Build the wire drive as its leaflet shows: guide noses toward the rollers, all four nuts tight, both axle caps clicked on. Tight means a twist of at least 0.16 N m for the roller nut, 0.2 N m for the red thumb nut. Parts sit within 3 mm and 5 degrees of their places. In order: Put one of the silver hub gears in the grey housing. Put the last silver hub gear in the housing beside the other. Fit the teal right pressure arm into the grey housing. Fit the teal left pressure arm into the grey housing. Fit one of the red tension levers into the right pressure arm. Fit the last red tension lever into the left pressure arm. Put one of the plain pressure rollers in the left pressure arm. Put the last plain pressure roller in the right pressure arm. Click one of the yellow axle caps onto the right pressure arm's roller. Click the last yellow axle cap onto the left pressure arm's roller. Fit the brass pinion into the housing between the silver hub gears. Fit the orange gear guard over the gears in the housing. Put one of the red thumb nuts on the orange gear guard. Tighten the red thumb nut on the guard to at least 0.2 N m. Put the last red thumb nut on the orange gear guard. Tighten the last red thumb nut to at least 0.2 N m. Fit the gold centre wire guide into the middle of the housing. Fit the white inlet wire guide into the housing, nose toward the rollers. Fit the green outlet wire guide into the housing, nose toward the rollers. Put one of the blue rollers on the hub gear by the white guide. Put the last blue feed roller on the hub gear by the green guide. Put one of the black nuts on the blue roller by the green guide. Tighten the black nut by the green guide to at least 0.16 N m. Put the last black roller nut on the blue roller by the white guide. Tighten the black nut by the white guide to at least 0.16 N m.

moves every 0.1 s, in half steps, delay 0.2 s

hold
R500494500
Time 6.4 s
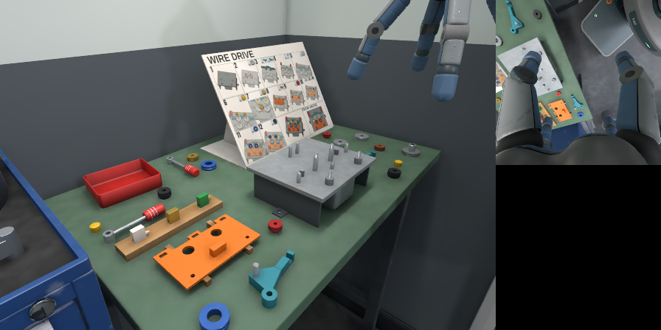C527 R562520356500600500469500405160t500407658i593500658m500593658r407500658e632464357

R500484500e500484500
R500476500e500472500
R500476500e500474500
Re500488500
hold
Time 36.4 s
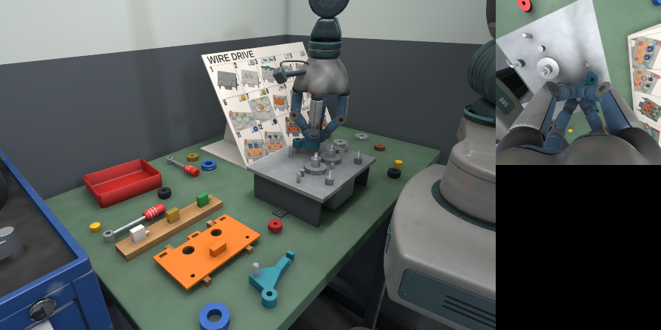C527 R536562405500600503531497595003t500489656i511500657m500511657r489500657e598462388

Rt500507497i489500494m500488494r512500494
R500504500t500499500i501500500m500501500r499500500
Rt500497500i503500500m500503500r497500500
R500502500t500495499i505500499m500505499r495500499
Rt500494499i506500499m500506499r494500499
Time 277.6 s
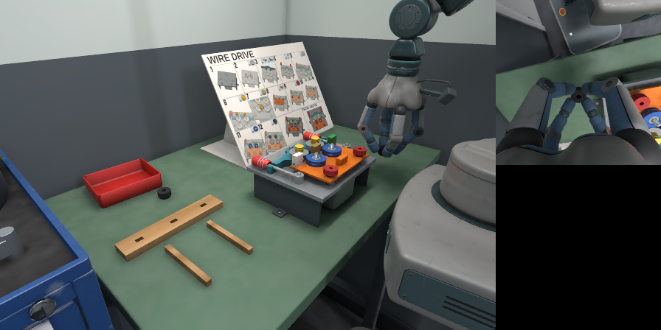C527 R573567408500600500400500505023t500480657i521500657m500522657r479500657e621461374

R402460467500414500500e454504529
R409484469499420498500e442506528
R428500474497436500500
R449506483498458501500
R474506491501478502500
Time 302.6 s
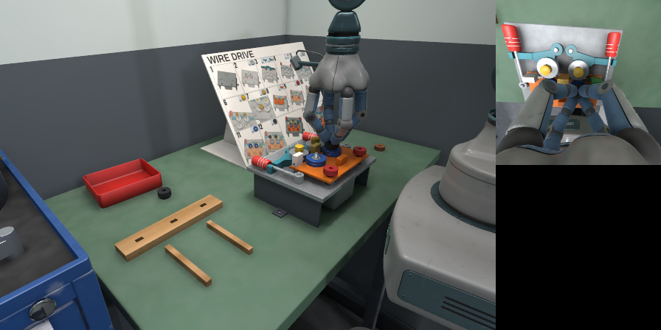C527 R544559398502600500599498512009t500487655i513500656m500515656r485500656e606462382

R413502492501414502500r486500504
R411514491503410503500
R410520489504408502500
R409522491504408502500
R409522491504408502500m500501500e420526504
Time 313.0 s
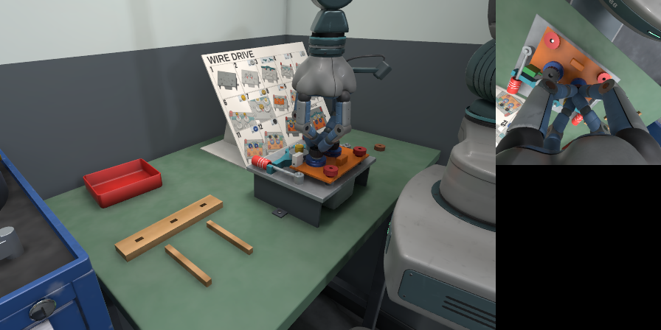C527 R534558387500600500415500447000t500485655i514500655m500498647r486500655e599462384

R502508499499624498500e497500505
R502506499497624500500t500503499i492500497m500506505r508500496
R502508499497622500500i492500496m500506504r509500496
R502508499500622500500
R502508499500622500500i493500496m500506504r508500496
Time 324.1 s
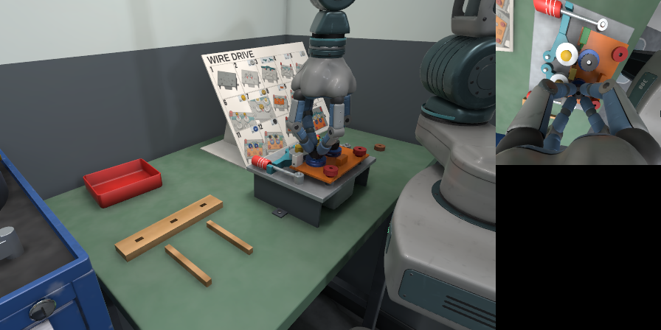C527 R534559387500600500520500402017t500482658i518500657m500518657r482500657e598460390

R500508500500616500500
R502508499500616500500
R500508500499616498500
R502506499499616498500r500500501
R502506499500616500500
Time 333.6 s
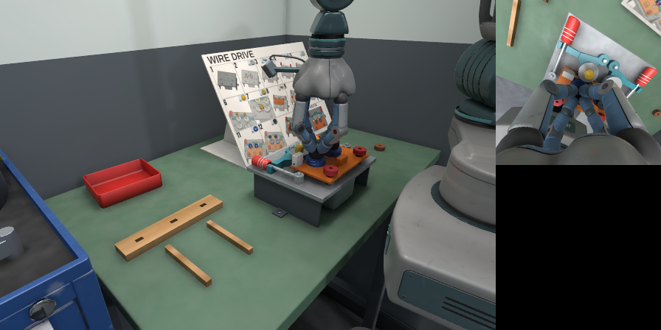C527 R534558387500600500575500566011t500485657i514500656m500515656r485500656e598461386

R502498499500382500500m500502501r498500501
R500500500500380500500
R500500500500380500500
R498500501500382500500
R500502500500382500500
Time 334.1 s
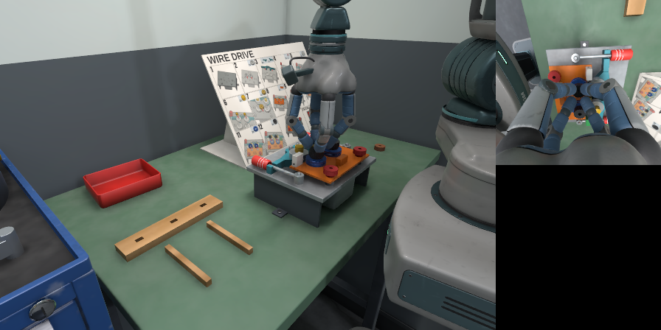C527 R534557387500600500479500598017t500482658i518500657m500518658r482500658e599461388

R500500500500382500500
R500502500500392500500
R499506498502408499500
R499508498500438500500
R500512500500470500500
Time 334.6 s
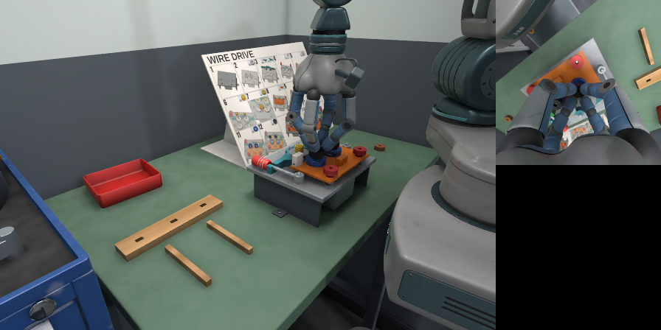C527 R534558387500600500410500544017t500482658i518500657m500518658r482500658e599460389

R501512502500506500500
R500506500500536500500e496502493
R500506500500566500500
R502506499500596500500
R500506500500614500500t500505498i493500497m500492497r507500497
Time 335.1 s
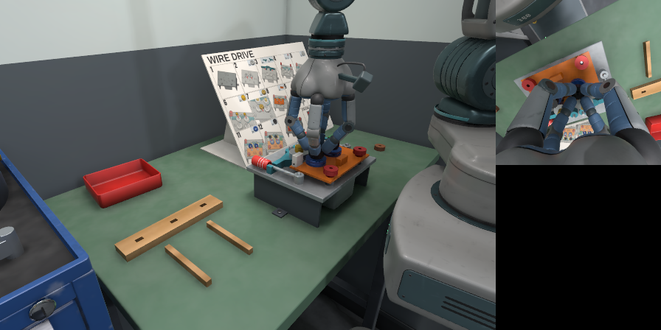C527 R534559387500600500408500540018t500482658i518500657m500518658r482500657e598460388

R500508500500620500500m500491496r508500496
R502510499500622500500i493500497
R500514500500622500500t500504498i494500497m500494497r506500497
R500514500500622500500t500503499i494500497m500493497r507500497e495506491
R500514500500622500500t500504498i493500496m500492496r508500496e495506488
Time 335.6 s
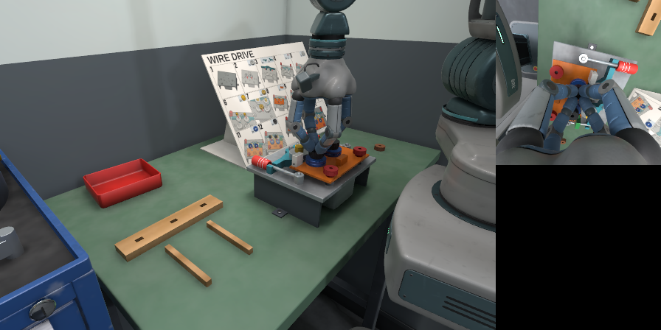C527 R534559387500600500484500599010t500486656i514500656m500514656r485500656e598461388

R500514500500622500500t500505498i492500496m500491496r510500496
R500514500500622500500t500505497i490500495m500490495r510500495
R500514500500614500500t500507497i489500494m500488494r512500494
R500514500500596500500i488500494m500487494r513500494
R499514498500566500500t500508496i487500493m500486493r514500493
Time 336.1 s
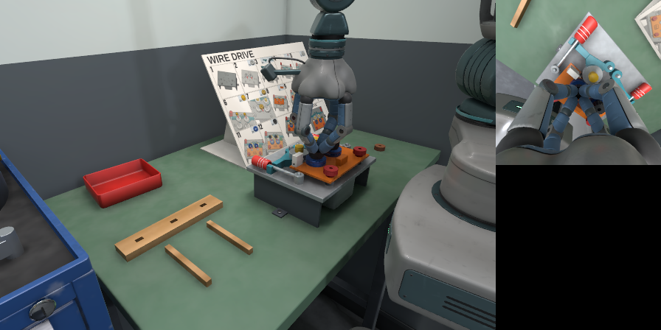C527 R534559387500600500578500563010t500486655i514500655m500514656r486500656e598461386

R500514500500534500500t500509496i485500492m500485492r515500492
Rt500510495i484500491m500484491r516500491
Ri483500490m500483490r517500490
Rt500511494i482500489m500482489r518500489
Rt500512494i481500489m500480489r519500489
R500504500t500513493i480500488m500479488r520500488
R500490500i479500487m500478487r521500487
R507466505t500514492i478500486m500477486r523500486
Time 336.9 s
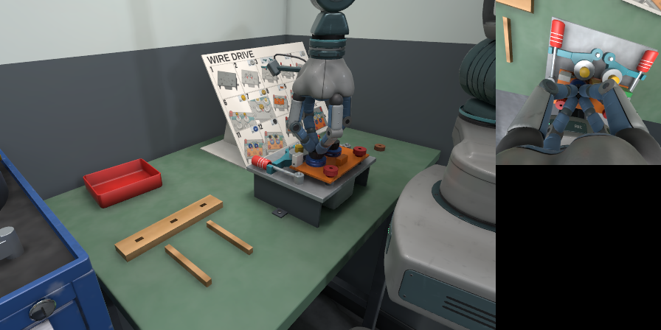C527 R534559387500600500595500530010t500485656i515500656m500514656r486500656e598462385

R516442513r522500486
R527430519t500499498i495500495m500494494r505500495
R525440521t500480503i520500503m500520502r480500503
R519454516t500466504i538500505m500533504r466500504
R513470510i537500505m500536504r463500505
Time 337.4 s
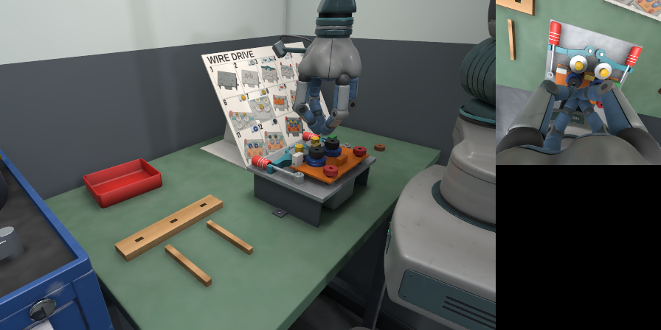C527 R538548390500600500596500529005t500487653i510500652m500511654r490500653e607460385

R507488505t500479501m500525502r474500502
R503496503
hold
hold
hold
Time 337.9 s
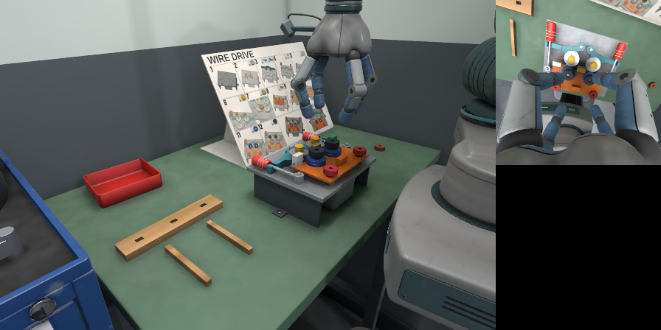C527 R540543392500600500596500529077t500452658i548500657m500547658r452500658e610460385

hold
R498504504500484500500t500512500i488500500m500488500r512500500
R496510508500466500500
R496516517500442500500t500512500i488500500m500488500r512500500
R495522522500422500500t500512500i488500500m500487500r513500500
R492524525500410500500t500512500i488500500m500488500r513500500
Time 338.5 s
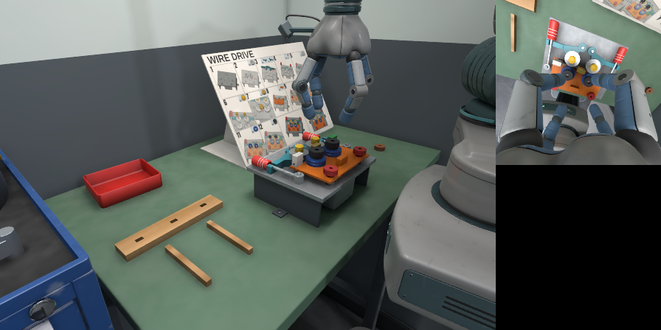C527 R540543392500600500592500539063t500459658i541500658m500541658r458500658e609460385

R491526526500406500500t500511500i488500500m500488500r512500500
R492526528500406500500t500508497i488500496m500488496r512500496
R493524526500406500500t500503500i496500500m500496500r504500500
R492524525500408500500t500508497i489500495m500489495r512500495
R494524524500412500500t500500502i501500502m500502502r499500502
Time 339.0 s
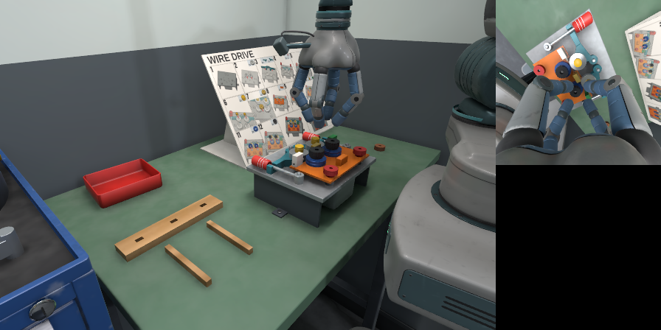C527 R538550399500600500538500592030t500476657i525500657m500524657r475500657e605460387

R495518519501432502500t500504498i492500497m500492497r508500497
R497512513501454502500t500496502i505500503m500505503r495500503
R498506507500476500500t500497501m500504502r496500502
Rm500506502r494500502
hold
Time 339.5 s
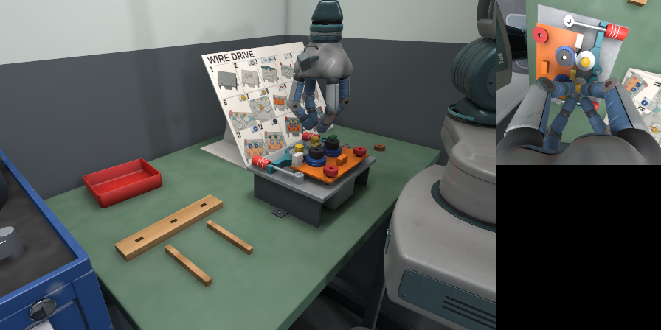C527 R536555404500600500470500596022t500479657i519500656m500519656r481500656e600461389

Ri501500500
hold
hold
R500514500
R500528500
R500534500
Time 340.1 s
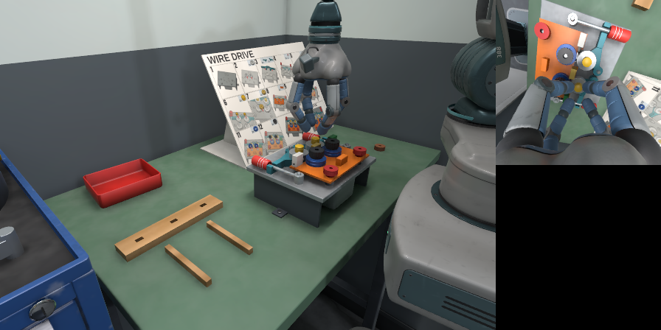C527 R536555405500600500469500595028t500477657i523500657m500524657r476500657e600461389

R500530500t500505500i495500500m500495500r505500500
R500520500501498502500
Ri495500500m500495500r505500500
Rt500502501i495500500m500495500r505500500
Rt500499500i495500500m500495500r505500500
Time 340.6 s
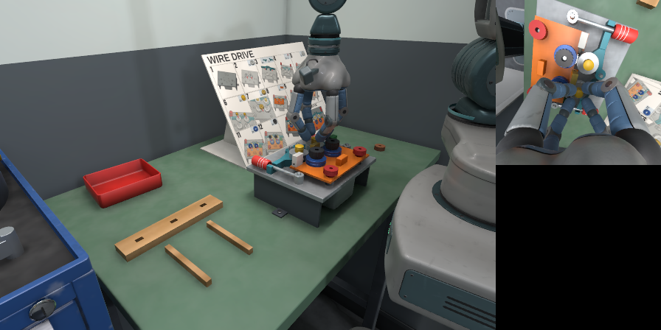C527 R536562405500600500468500595019t500482657i520500657m500520657r480500657e597461389

R500498500500498500500t500499500i495500500m500495500r502500500
R501500502500494500500t500502499i497500498m500497498r503500498
R501500502500492500500t500507497i491500495m500492495r509500495
Rt500509497i489500494m500489494r512500494
R500500503500498500500t500505498i493500496m500493496r508500496
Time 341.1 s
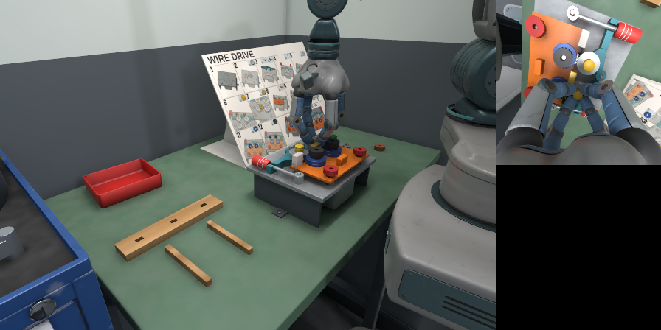C527 R536562405500600500466500594016t500482657i516500658m500516658r482500658e597461389

Rt500499500i500500499m500500499r500500499
R500498500t500495500i505500500m500505500r495500500
Ri505500500m500505500r495500500
Rt500495500i505500500m500505500r495500500
Rt500496501i502500500m500502500r498500500
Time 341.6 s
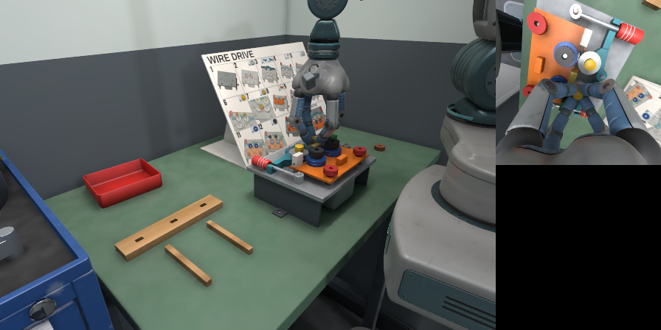C527 R536562405500600500464500593017t500482657i518500657m500518657r482500657e597461389

hold
Rt500496502
R502494499
R502480499t500496502
R505462491t500482501i513500500m500513500r487500500
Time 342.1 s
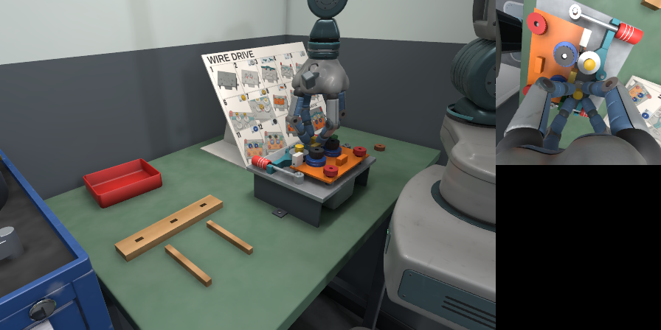C527 R536562405500600500464500593023t500479656i522500657m500522657r478500657e597461389

R506448476t500468499i525500500m500525500r475500500
R509440458t500473499i526500500m500526500r474500500
R513438444t500488499e542500485
R515444446r492500500
R512460458t500503500m500503500
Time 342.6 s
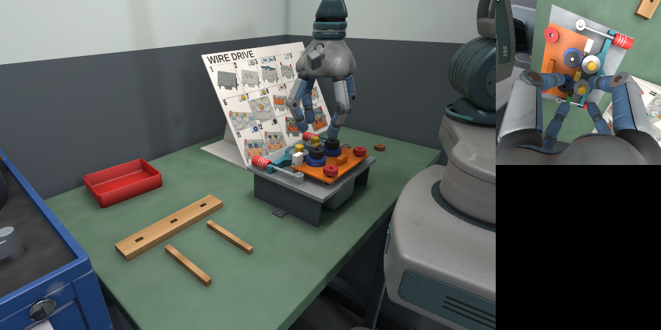C527 R538550399499600500464500593077t500448657i544500658m500544657r455500657e606460387

R505478478
R501492492t500501500
hold
R499500498
hold
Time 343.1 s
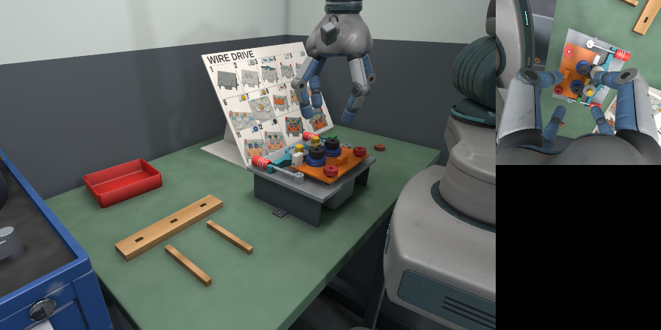C527 R540543392500600500464500593080t500450657i550500657m500549657r451500657e610460386

R500500500
hold
hold
hold
hold
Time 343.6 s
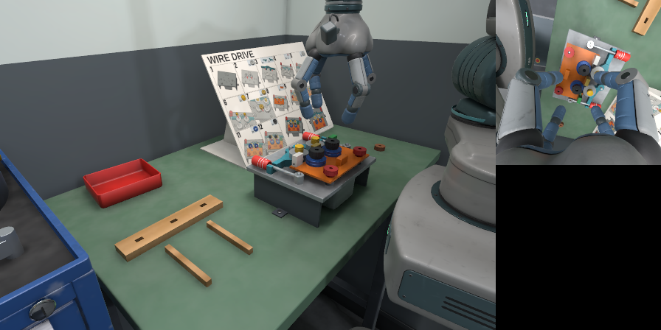C527 R540543392500600500464500593080t500450657i550500657m500549657r451500657e610460386

hold
hold
hold
hold
hold
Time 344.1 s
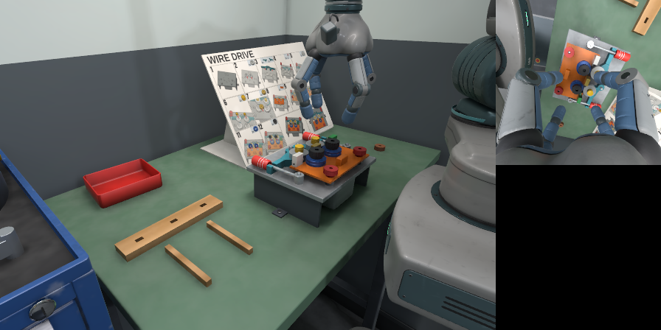C527 R540543392500600500464500593080t500450657i550500657m500549657r451500657e610460386

done
